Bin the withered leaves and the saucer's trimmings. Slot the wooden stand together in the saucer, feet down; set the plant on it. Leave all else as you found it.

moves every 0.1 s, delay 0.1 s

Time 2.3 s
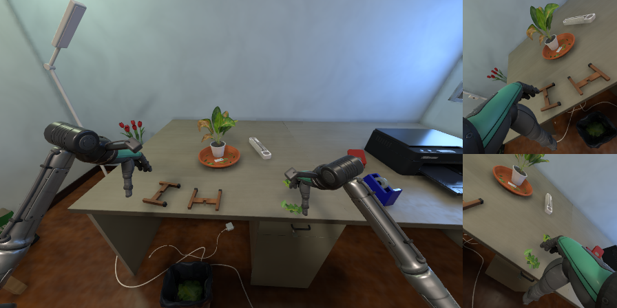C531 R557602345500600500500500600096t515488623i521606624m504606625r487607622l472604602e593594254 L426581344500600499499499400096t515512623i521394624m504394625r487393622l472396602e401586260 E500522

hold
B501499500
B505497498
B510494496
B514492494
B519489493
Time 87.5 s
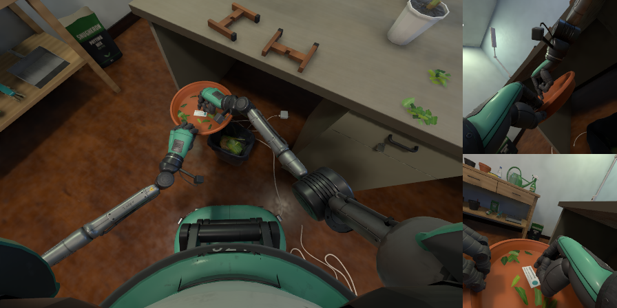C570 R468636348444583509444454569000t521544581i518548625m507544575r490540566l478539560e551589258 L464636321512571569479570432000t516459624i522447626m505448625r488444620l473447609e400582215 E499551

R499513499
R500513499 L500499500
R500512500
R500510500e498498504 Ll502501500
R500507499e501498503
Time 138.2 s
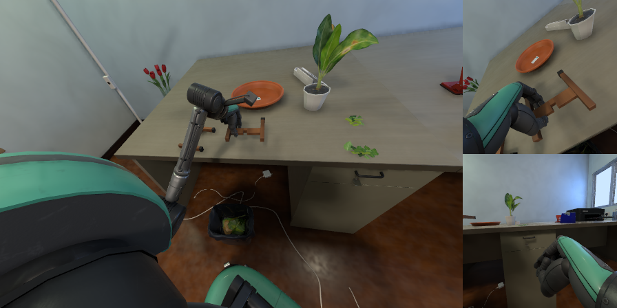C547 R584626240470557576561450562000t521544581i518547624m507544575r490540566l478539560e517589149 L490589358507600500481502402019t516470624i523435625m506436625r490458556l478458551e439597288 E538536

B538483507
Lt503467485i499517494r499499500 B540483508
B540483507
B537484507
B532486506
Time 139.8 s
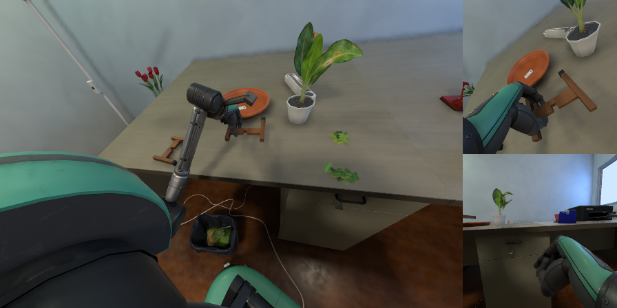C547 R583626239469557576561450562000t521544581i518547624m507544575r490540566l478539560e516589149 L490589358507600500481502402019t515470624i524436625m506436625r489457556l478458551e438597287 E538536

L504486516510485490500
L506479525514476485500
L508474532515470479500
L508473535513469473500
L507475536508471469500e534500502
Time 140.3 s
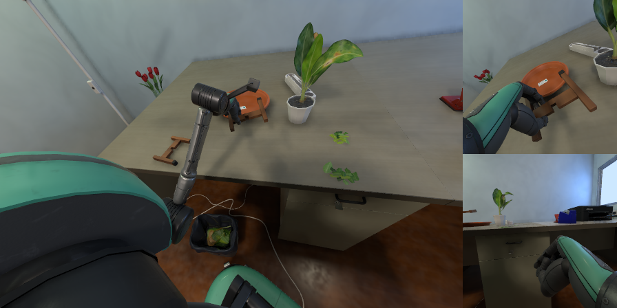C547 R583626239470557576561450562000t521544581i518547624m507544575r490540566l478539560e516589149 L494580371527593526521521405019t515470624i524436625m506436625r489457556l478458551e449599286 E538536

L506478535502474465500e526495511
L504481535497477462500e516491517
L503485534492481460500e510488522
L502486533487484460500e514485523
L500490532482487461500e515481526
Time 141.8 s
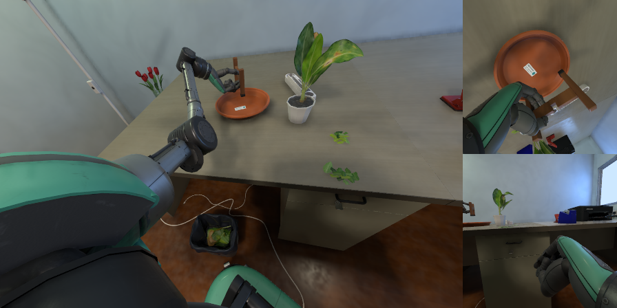C547 R583626239470557576561450562000t521544581i518547624m507544575r490540566l478539560e516589149 L498569418597503524503400498018t515469624i524436625m506436625r489457556l478458551e464559323 E538536

L499514500
hold
L500500500500500501500
hold
hold
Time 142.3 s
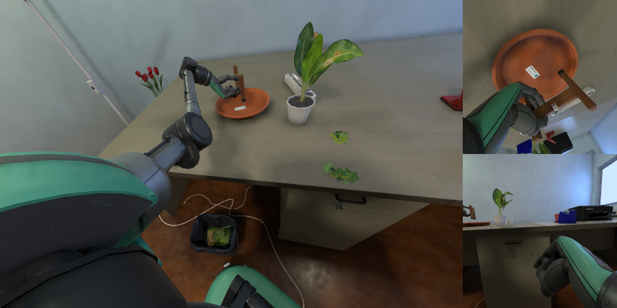C547 R583626239469557576561450562000t521544581i518547624m507544575r490540566l478539560e516589149 L498574418597503524502400501018t515469624i524436625m506436625r489457556l478458551e463559323 E538536

hold
hold
hold
L499508499
L499516499500501501500
L499521500
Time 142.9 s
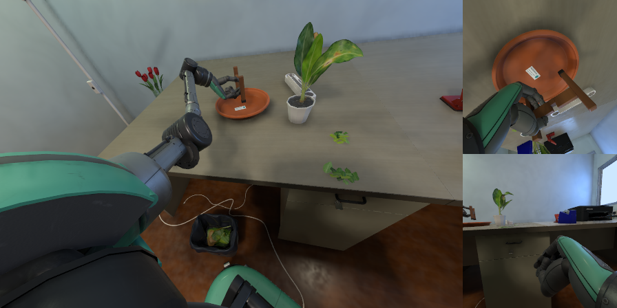C547 R583626239469557576561450562000t521544581i518547624m507544575r490540566l478539560e516589149 L498578418597503523503400501018t515469624i524436625m506436625r489457556l478458551e463560323 E538536

L499521500501501501500
L499520499501501501500t504467486i497518494m499517493
L499517499501501501500
L499509500
L499503500
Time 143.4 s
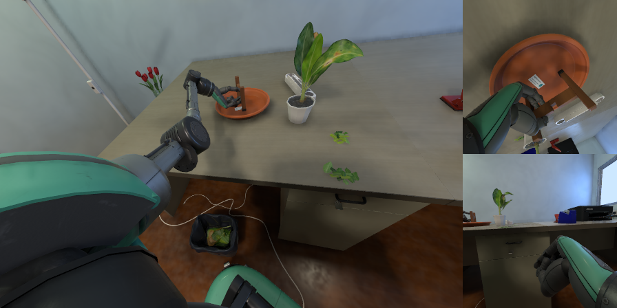C547 R583626239469557576561450562000t521544581i518547624m507544575r490540566l478539560e516589149 L497587418598504522505400499019t516470624i524436625m506436625r489457556l478458551e461562322 E538536

hold
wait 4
L501498500
hold
hold
hold
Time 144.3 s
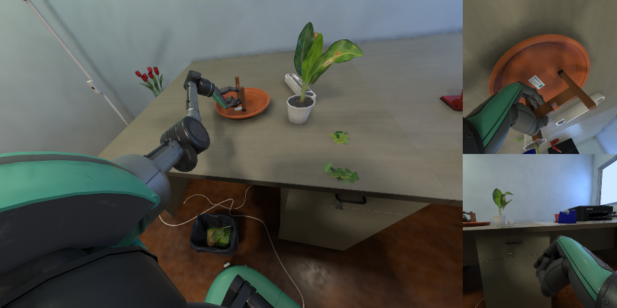C547 R583626239469557576561450562000t521544581i518547624m507544575r490540566l478539560e516589149 L497587418598504522505400499019t516470624i524436625m506436625r489457556l478458551e461562322 E538536

L500501499
L500503499
L500504500
L499505500
L499505500
L500505500
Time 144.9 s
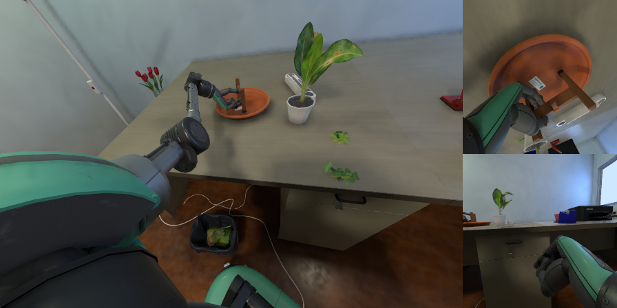C547 R583626239469557576561450562000t521544581i518547624m507544575r490540566l478539560e516589149 L497589418598504522505400499019t516470624i524436625m506436625r489457556l478458551e461562322 E538536

L500504500
L500499500
hold
hold
L500499499
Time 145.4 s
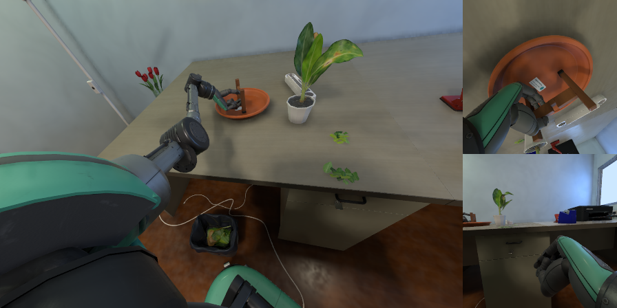C547 R583626239469557576561450562000t521544581i518547624m507544575r490540566l478539560e516589149 L497589418598504522505400499019t516470624i524436625m506437625r489457556l478458551e460562322 E538536

L500499499
hold
Lt502479493i498511496m500510496
Lt500496499i500502499m500502499
Lt500501500i500499500m500499500
Lt500501500i500499500m500499500
Lt500501500i500498500m500498500
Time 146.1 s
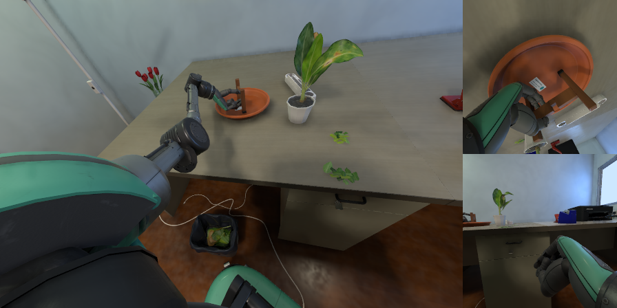C547 R583626239469557576561450562000t521544581i518547624m507544575r490540566l478539560e516589149 L497589418598504522505400499022t516472624i524435625m507435626r489457556l478458551e461562322 E538536

Lt500502500i500498500m500498500
Lt500505500i500495500m500496500r500501502l500501501
Lt500503500i500496500r501503503l501503503
Li500499500r500502506l501502505
Lt499500500l500501503
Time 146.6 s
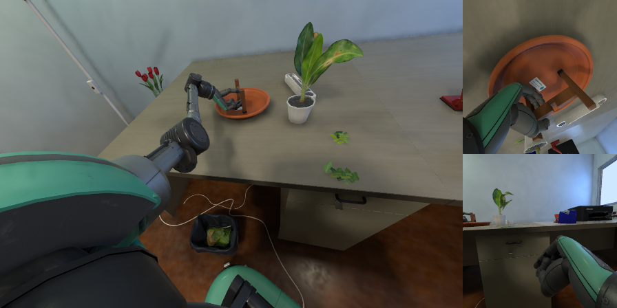C547 R583626239469557576561450562000t521544581i518547624m507544575r490540566l478539560e516589149 L497589418598504522505400499031t516476624i524429625m507431626r490460559l479461553e461562322 E538536

Lr500500503l500500502
Lr500500502l500500502
Lr500500502
Lr500500502l501500502
Lr500500502l501500502
L496499499r500500502
L487497497499501501500l500500501
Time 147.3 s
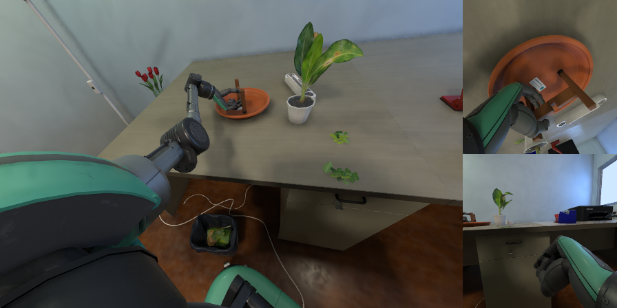C547 R583626239469557576561450562000t521544581i518547624m507544575r490540566l478539560e516589149 L497589418598504522505400499031t515476624i524431625m507430626r490460565l479461559e460562322 E538536

L477494495
L471488494
L470481493
L471472493
L474470494
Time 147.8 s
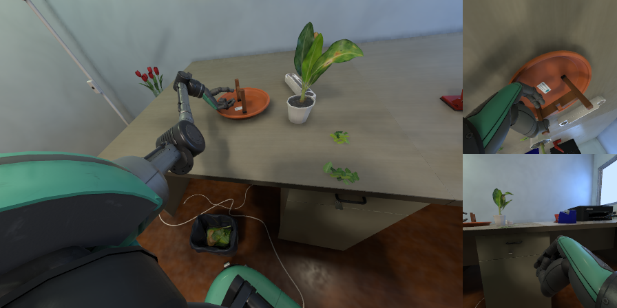C547 R583626239469557576561450562000t521544581i518547624m507544575r490540566l478539560e516589149 L484583415598506521506400500031t515476624i524431625m507430626r490460566l478461559e456564322 E538536

L480473496
L487481497
L494491499
L498497500
hold
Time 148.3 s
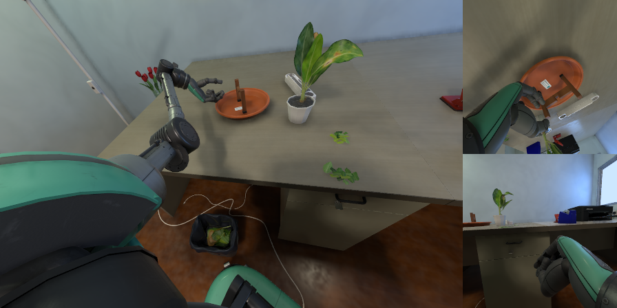C547 R583626239469557576561450562000t521544581i518547624m507544575r490540566l478539560e516589149 L476573414598506521506400500031t515476624i524431625m507430626r490460566l478461559e454561323 E538536

hold
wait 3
L497498498507500506500t500505500i500494500m500495500
L492496496516500513500m500494500
L489495493525500520500
L487494491530501524500
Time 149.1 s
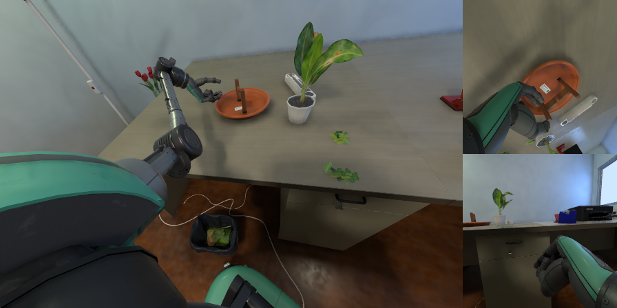C547 R583626239469557576561450562000t521544581i518547624m507544575r490540566l478539560e516589149 L473573412596517523522405479041t515481624i524425625m507425626r490460566l478461559e455569319 E538536

L485493490533501527500
L485493490534502528500
L485494489533505529500
L484494489531507529500
L485494489529510530500
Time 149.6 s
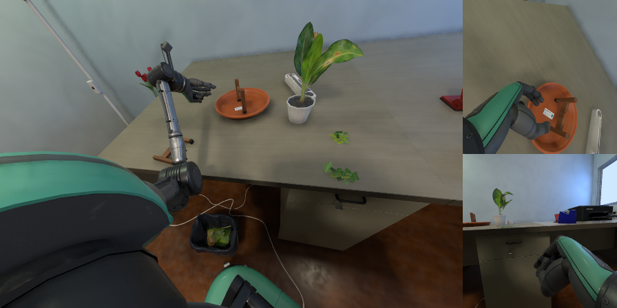C547 R583626239469557576561450562000t521544581i518547624m507544575r490540566l478539560e516589149 L464571408581546537557455432041t515481624i524425625m507424626r490460566l478461559e450587304 E538536

L485495489527512532500
L484496489525514533500
L484497488523516533500
L484498487520519533500
L483499487518521534500
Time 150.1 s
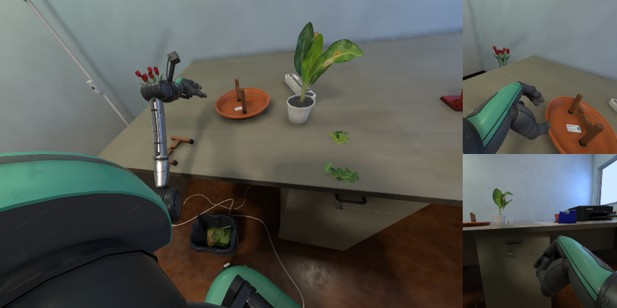C547 R583626239469557576561450562000t521544581i518547624m507544575r490540566l478539560e516589149 L455570402556570544540523411041t515481624i524425625m507424626r490460566l478461559e433593291 E538536

L483501487515524533500
L483502486511526533500
L483503486508528532500
L483503485506530531500
L482504484503533530500
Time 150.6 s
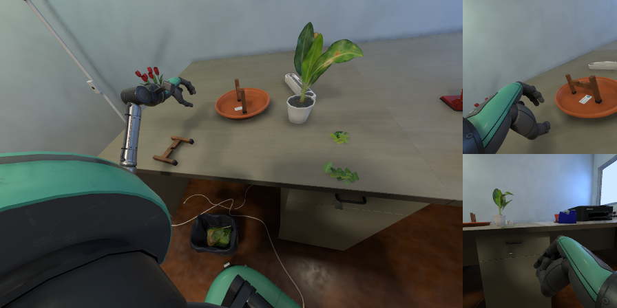C547 R583626239469557576561450562000t521544581i518547624m507544575r490540566l478539560e516589149 L445571394529588539473546415041t515481624i524425625m507424626r490460566l478461559e410584285 E538536

L482506483500535528500e476473508
L481507482497537525500
L481509482494538522500
L481510481492539519500
L481511480490540516500
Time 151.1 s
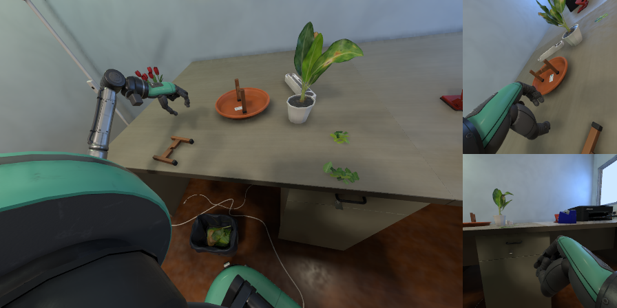C547 R583626239469557576561450562000t521544581i518547624m507544575r490540566l478539560e516589149 L435576384509597521412518456041t515481624i524425625m507424626r490460566l478461559e400569292 E538536

L481512479489541513500
L481513479488541509500
L482512480488538506500
L484511482488535505500e500456519
L487513485490527504500e500459514
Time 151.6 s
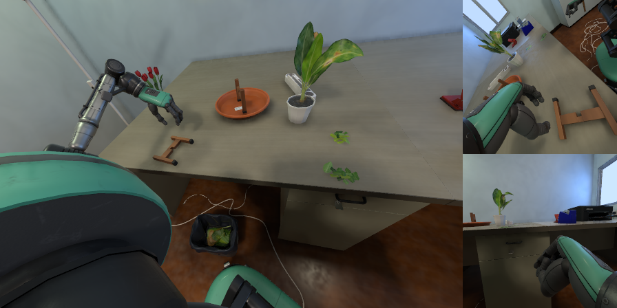C547 R583626239470557576561450562000t521544581i518547624m507544575r490540566l478539560e516589149 L426582372501600498403501524041t515481624i524425625m507424626r490460566l478461559e399549302 E538536

L490517490493517502500e502474509
L494515494496509500500e503491505
Le501497501
hold
L501500500
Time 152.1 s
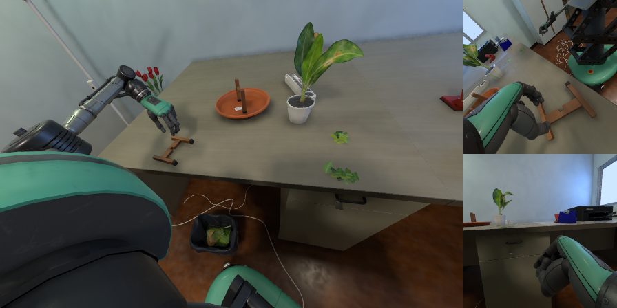C547 R583626239469557576561450562000t521544581i518547624m507544575r490540566l478539560e516589149 L422587369499600492408502540041t515481624i524425625m507424626r490460566l478461559e399542305 E538536

hold
hold
hold
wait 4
L500510499
L499521498
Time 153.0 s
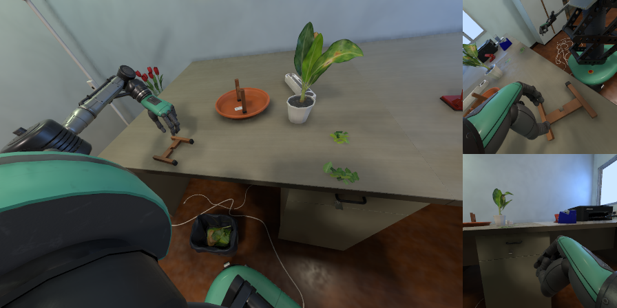C547 R583626239469557576561450562000t521544581i518547624m507544575r490540566l478539560e516589149 L423587370498600492408502539041t515481624i524425625m507424626r490460566l478461559e399543305 E538536

L499527498
L499526499500499501500
L500523500
L500518500500500500500
L500510500
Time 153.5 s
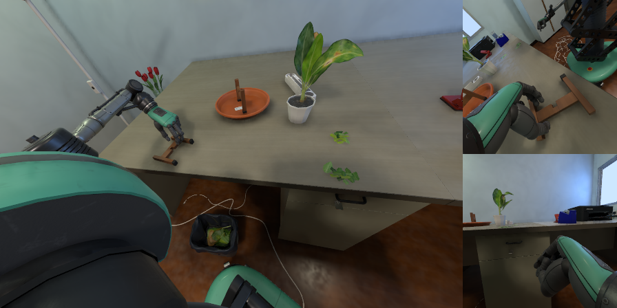C547 R583626239469557576561450562000t521544581i518547624m507544575r490540566l478539560e516589149 L422601369498600491408501539041t515481624i524425625m507424626r490460566l478461559e400548305 E538536

hold
hold
hold
L500501500
L500503500
L501505500
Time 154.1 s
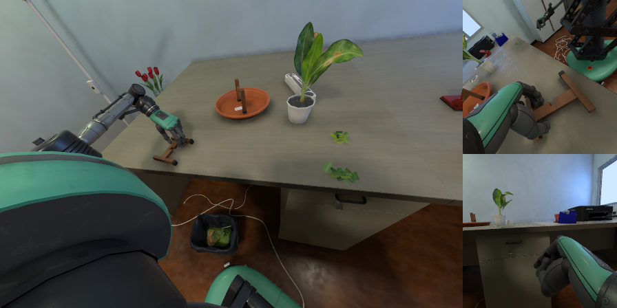C547 R583626239469557576561450562000t521544581i518547624m507544575r490540566l478539560e516589149 L422603369498600492408501539041t515481624i524425625m507424626r490460566l478461559e401549305 E538536

L501506500
L500499500
L499499500
hold
hold
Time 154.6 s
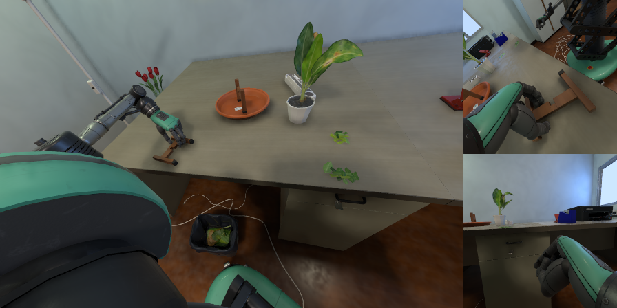C547 R583626239469557576561450562000t521544581i518547624m507544575r490540566l478539560e516589149 L422603369498600492408502539042t515481624i524425625m507424625r490460566l478461559e401549304 E538536

hold
Lm499500500
Lt500497500i500501500m499502500
Lt500494500i500505500m500505500
Lm500505500
Lt500495500i500505500m500505500
Lt500496500i500505500m500505500
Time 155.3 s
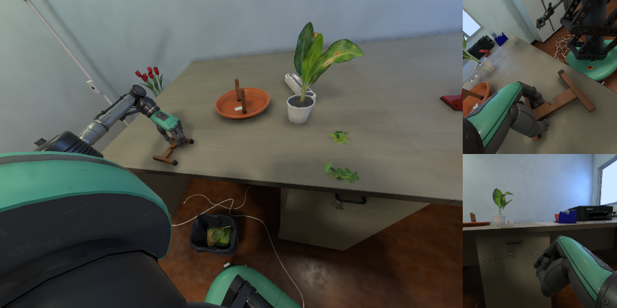C547 R583626239469557576561450562000t521544581i518547624m507544575r490540566l478539560e516589149 L422603369498600492408502539030t515475624i524430625m506430625r490460566l478461559e401549305 E538536

Lt500496500i500505500m500505500
Lt500496500i500505500m500505500
Lt500496500i500505500m500505500
Lt500499500i500501500m500501500
L500500500t501488497i499505499m500505498r500500499l500500499
Lt503474491i498511496m500511495r500500497l501500498
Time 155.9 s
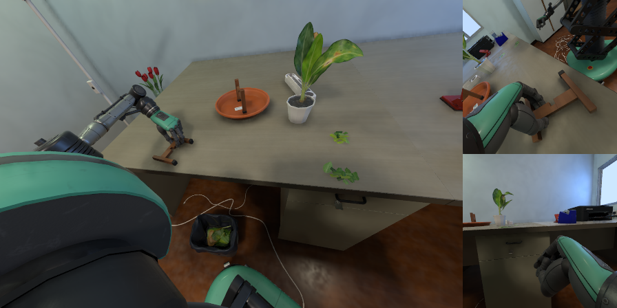C547 R583626239469557576561450562000t521544581i518547624m507544575r490540566l478539560e516589149 L422603369498600492408502539021t515472625i524435626m506435626r490460566l478461559e401549305 E538536

Lt504464484i497517494m499517492l501500497
Li498517493r500500497
Lt504465484i498519493m499518492r500500497l501499497
Lr500500497
Lr500500497l500500498
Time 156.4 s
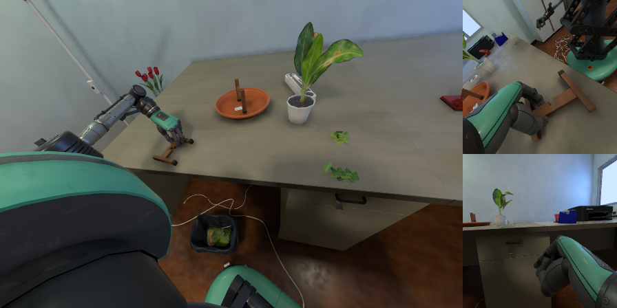C547 R583626239469557576561450562000t521544581i518547624m507544575r490540566l478539560e516589149 L422603369498600492408502539018t515469624i524436625m506436625r490460561l479460555e401549305 E538536

Lr500499497l500500498
L500499500
L500489500
L500477500r500499498l500499498
L504465502502501501500
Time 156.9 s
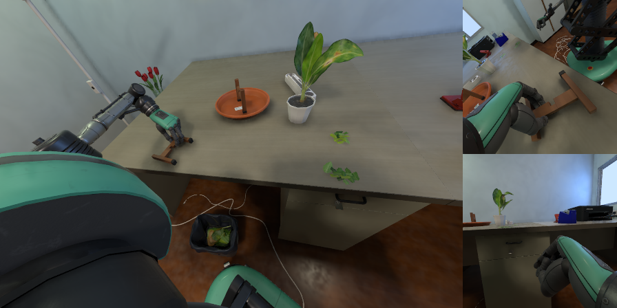C547 R583626239469557576561450562000t521544581i518547624m507544575r490540566l478539560e516589149 L422599369498600492408502539018t515469624i524436625m507435625r490459558l479460552e400548304 E538536

L509458506505502501500
L520459514510504502500r499499499l500499499
L530466521515506503500
L535471526519508504500
L537473528520509505500
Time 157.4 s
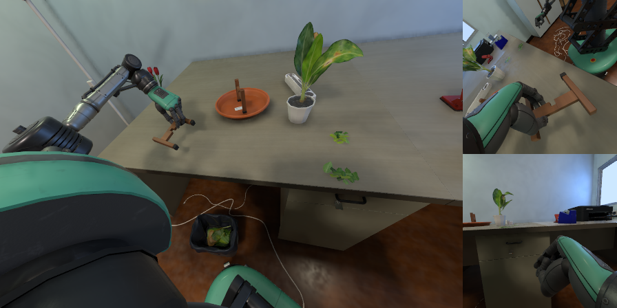C547 R583626239470557576561450562000t521544581i518547624m507544575r490540566l478539560e516589149 L434580378493599513412488546018t515469624i524436625m507436625r490458556l478458551e401541307 E538536

L539474529521510506500
L542473530521510508500
L544472531522510510500
L546473531523510511500
L546475531523511513500
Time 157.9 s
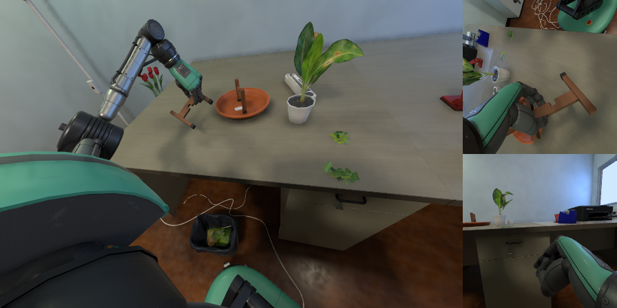C547 R583626239470557576561450562000t521544581i518547624m507544575r490540566l478539560e516589149 L455566396484585551426456550018t515469624i524436625m507436625r490458556l478458551e416546318 E538536

L547478530523511515500
L549481530523511517500
L550485529523510519500
L551488529524510522500
L552492529524509524500
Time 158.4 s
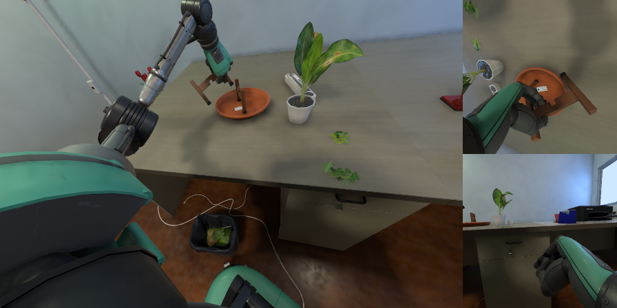C547 R583626239470557576561450562000t521544581i518547624m507544575r490540566l478539560e516589149 L481556413475549583456418535018t515469624i524436625m507436625r490458556l478458551e437545326 E538536

L552496528523508525500
L552499527522507526500
L544503522519505523500
L530508514514503516500t505466484r500499500
L515511507508502509500
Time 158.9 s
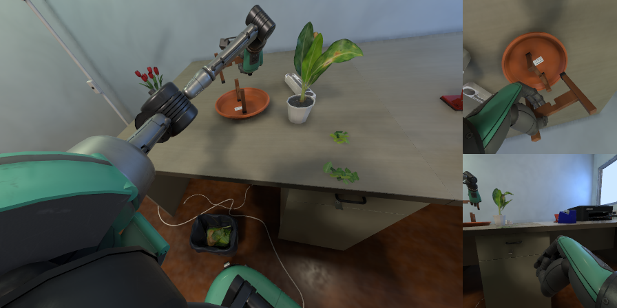C547 R583626239469557576561450562000t521544581i518547624m507544575r490540566l478539560e516589149 L504554426472506596496400505018t515469624i524436625m507436625r490458556l478458551e460543327 E538536

L504508503503501504500
hold
hold
hold
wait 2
L500501500
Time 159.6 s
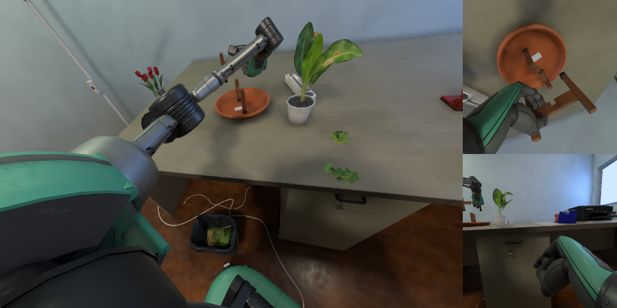C547 R583626239469557576561450562000t521544581i518547624m507544575r490540566l478539560e516589149 L506556427473502596500400502018t515469624i524436625m507436625r490457556l478458551e462544327 E538536

L500501500
hold
L499500500
hold
hold
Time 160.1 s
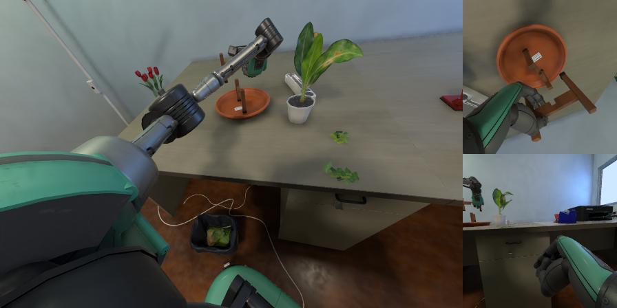C547 R583626239469557576561450562000t521544581i518547624m507544575r490540566l478539560e516589149 L505556427473502596499400502018t515469624i524436625m507436625r490457556l478458551e462544327 E538536

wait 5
L501499499
L501498499
hold
hold
hold
L499508500498498500500
